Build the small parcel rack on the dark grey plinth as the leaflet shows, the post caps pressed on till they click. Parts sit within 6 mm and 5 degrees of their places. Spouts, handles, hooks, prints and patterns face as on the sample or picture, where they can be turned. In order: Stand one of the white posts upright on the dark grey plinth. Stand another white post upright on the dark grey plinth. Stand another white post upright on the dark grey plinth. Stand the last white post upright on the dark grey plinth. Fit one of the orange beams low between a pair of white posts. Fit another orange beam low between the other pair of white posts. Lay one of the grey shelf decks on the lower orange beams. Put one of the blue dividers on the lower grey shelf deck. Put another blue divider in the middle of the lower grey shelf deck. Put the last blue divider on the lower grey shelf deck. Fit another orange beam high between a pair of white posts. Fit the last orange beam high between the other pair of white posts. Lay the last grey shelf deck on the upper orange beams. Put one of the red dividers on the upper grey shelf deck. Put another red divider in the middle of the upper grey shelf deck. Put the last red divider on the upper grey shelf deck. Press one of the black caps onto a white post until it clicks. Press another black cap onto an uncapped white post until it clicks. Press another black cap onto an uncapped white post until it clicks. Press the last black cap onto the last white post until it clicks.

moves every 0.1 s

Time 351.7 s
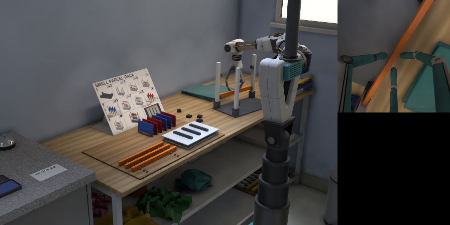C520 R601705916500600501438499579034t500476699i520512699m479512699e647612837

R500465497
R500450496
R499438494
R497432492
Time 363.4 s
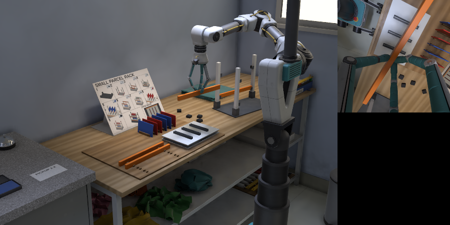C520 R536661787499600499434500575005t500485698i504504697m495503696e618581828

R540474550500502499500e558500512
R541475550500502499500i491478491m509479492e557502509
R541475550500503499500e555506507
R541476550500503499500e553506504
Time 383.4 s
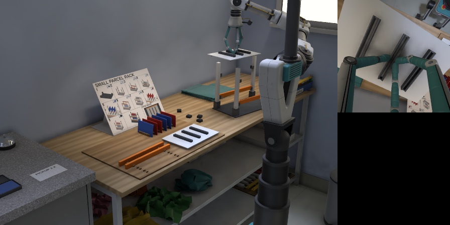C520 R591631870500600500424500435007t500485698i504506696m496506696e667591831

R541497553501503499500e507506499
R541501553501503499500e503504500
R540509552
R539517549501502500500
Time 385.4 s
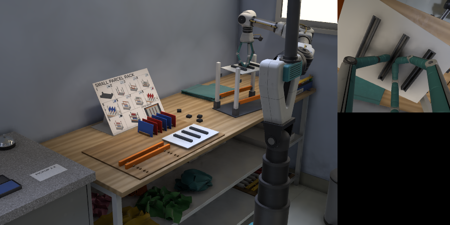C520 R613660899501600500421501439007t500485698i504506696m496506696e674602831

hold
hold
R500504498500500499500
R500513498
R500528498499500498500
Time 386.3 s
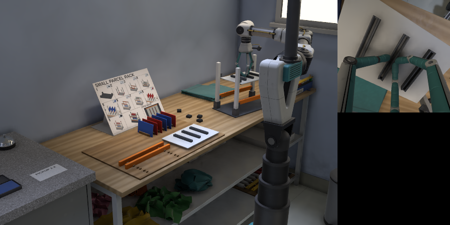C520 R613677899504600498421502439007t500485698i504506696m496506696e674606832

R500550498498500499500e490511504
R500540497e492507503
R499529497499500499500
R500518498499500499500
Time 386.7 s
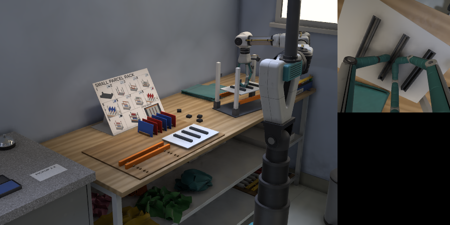C520 R613693899505600496421501439007t500485698i504506696m496506696e671609833

R500511498498500498500
R500507499
R500505498
R499503500
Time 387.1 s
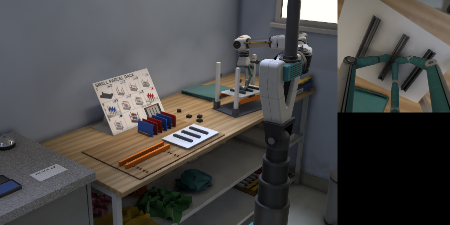C520 R613697899506600494421501439007t500485698i504506696m496506696e669610833

R497500501
R497498501501500500500
R497498501
R500499499503500502500
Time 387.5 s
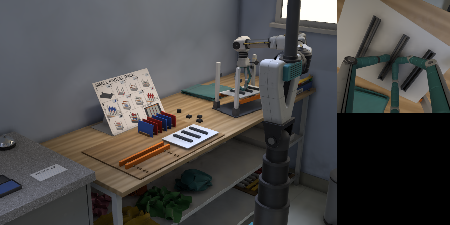C520 R612698900506600494421502438007t500485698i504506696m496506696e668610834

R501501498504500503500
R502501496504500503500
R502501496504500503500
R501500496
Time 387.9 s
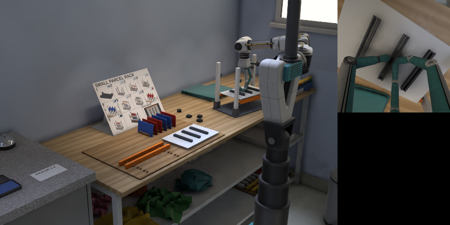C520 R612699900503600498421502439007t500485698i504506696m496506696e672611832

R502500496502500502500
R502500496
R501500497
hold
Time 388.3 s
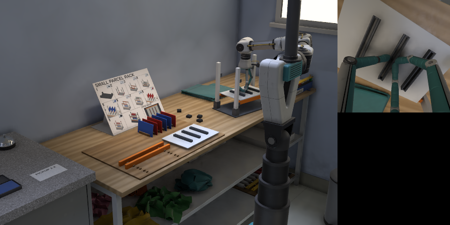C520 R613700899502600500421501439007t500485698i504506696m496506696e674611832

R500500498
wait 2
Rt500513496i489492495m511492495
Rt500499500i500500501m500500501
R500498498i501500500m499500500
Rt500499500i501500500m499500500
R501497498t500499500i501500499m499500499
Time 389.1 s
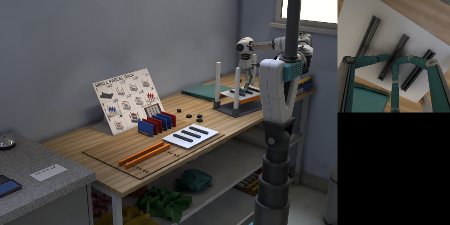C520 R613700899502600500421501439011t500483699i506508697m495508697e674611832

R501496498t500498500i502501500m498501500
R500495498t500493500i511504501m489504501
R500495499i513504502m487504502
R500495499t500497501
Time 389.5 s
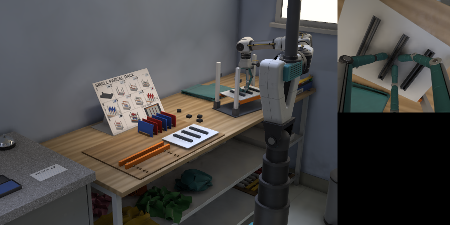C520 R613699899502600500421501439024t500478699i513510698m487510698e674611832

R500495498i504501501
R500496498i502500501m498500501
hold
hold
hold
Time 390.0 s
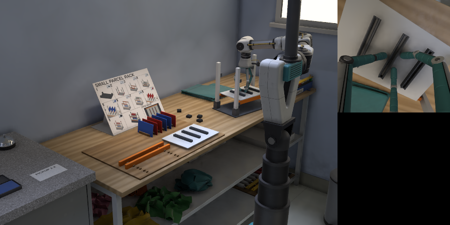C520 R613698899502600500421501439034t500476700i520512699m480512699e674611832

R500491498t500505500i496498500m504498500
R500482498t500509497i489493496m511493496
R499466498t500502500i499499500m501499500
R498452497t500504499i495497499m505497499
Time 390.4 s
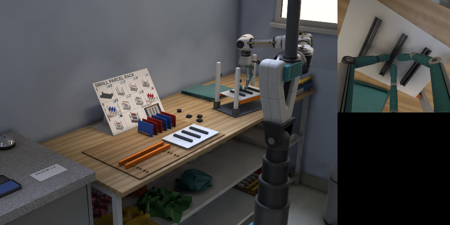C520 R613693899502600500421501439019t500483698i513507697m487507697e675610831

R496440495t500513496i485492495m515491495
R493434493t500502500i497499500m503498500e495484500
R487433489t500493503i508505503m492505503e490480502
R481434485500499499500t500490503
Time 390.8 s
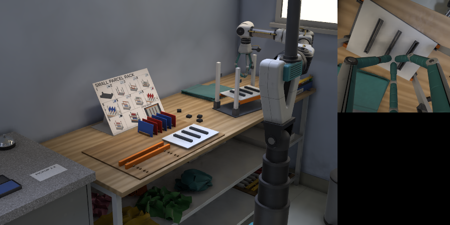C520 R610673898501600500421501439014t500485699i511507698m489506698e675605831

R473438480
R467443476500498500500
R459452471
R453461467500498500500
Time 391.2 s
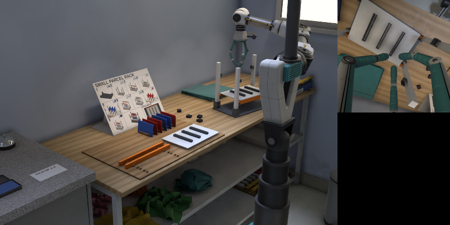C520 R600654891501600501422501437025t500481699i516510699m484510700e669599832

R448473463500498500500
R445482461500498500500e470486504
R444492460499498500500
R443498460499497500500
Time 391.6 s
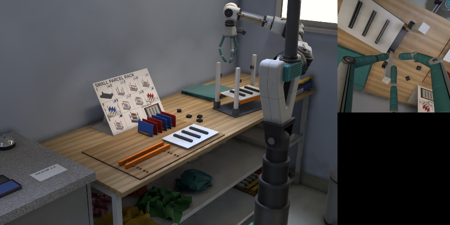C520 R582647879502600501424502435025t500481699i516510699m484510700e659594834

R443505459
R443509460500498501500e464497503
R444513460500498501500e466498501
R445516460500498501500e464498500
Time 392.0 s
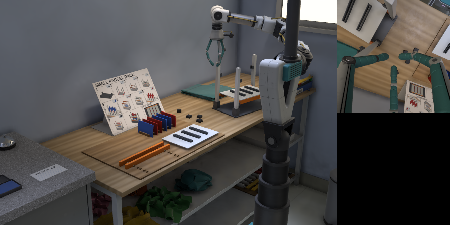C520 R563649866502600500425502433025t500481699i516510699m484510700e647592834

R445520461500497501500
R445522462
R446524462500498501500
R447525462500498501500
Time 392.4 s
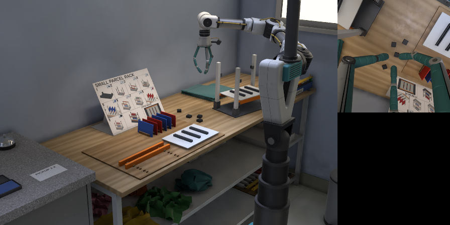C520 R544657853502600500427501431025t500481699i516510699m484510700e633593834

R448527463500498501500e456508494
R449529463500498501500e455508492
R449530464500498501500e455510490
R450532464500498501500e453513488
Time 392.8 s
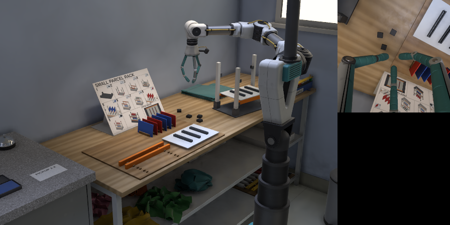C520 R526667841501600500429501430025t500481699i516510699m484510700e617596831

R450533465500498501500
R451535465500498501500
R451535466500498501500
R453537466500498501500
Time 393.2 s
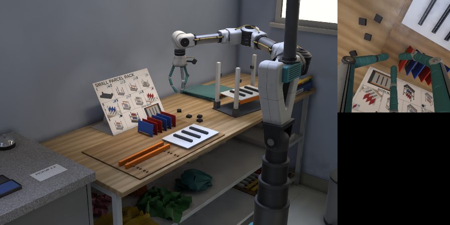C520 R511677831501600500430501428025t500481699i516510699m484510700e601601826

R454539466500498501500e453521475
R455540467500498501500
R459541470
R466542474501498500500
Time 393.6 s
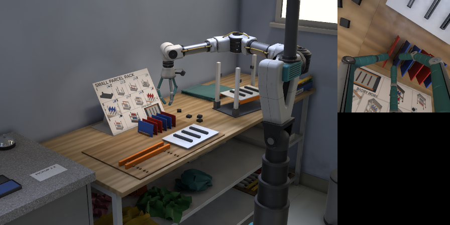C520 R494693819501600499432500427025t500481699i516510699m484510700e585609817

R477536483
R489526491
R497514497
R500506498500500501500
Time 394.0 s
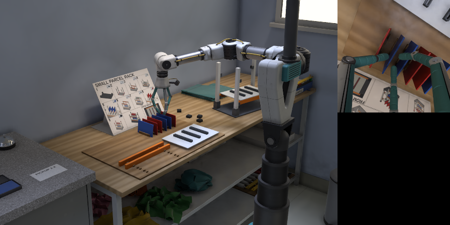C520 R488703815501600500433501426025t500481699i516510699m484510700e579615811

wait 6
R501499499
hold
hold
R500500499
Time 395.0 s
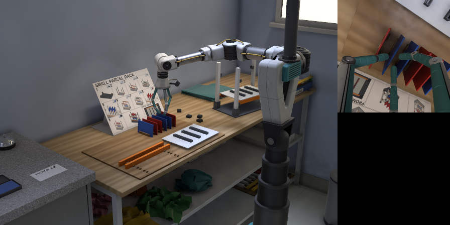C520 R488704815500600500433500426025t500481699i516510699m484510700e579616812

R500502499500500501500
R500503499
R501504499
R501504499
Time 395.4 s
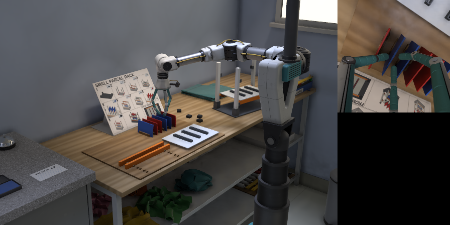C520 R488705815500600500433500426025t500481699i516510699m484510700e579616812

R500505499
R500505499
R500505498
R501505498
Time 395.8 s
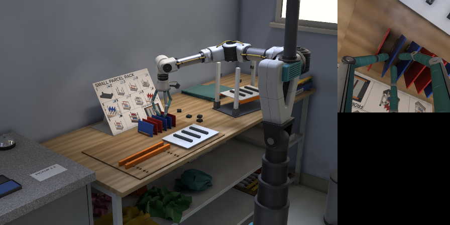C520 R488707816500600500433500426025t500481699i516510699m484510700e579618812

R501505498
R501504498
R500503499
R500502499
